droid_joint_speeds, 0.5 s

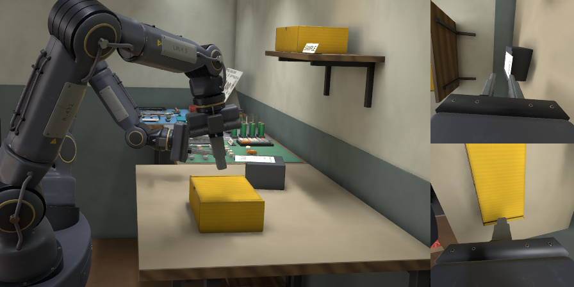R joints -16 26 22 90 -35 71 -43, 467 -51 146, 21 -1 -98, 98 0 21, 0. L joints 58 18 26 128 -54 -51 -87, 506 329 108, 97 -20 -10, -10 2 -99, 28. Torso joints 390. Base. Camera 287 -1143 404, 15 97 -19, 99 -14 3

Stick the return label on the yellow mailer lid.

[0.00, 0.00, 0.00, 0.00, 0.00, 0.00, 0.00, 1.00, -0.30, 0.39, -0.03, -0.24, 0.38, 0.09, -0.39, 1.00, 0.000, 0.000, 0.000, 0.000]
